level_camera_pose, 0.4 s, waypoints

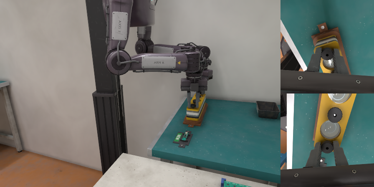R 222 356 894, 0 100 0, 99 0 -13, 24. L 307 356 1082, 0 100 0, 67 0 -74, 23. Base. Camera 446, -2 31 95, 100 5 0
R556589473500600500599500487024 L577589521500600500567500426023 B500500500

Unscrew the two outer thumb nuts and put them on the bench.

R556589474500600500571500570015 L576589520500600500600500508015
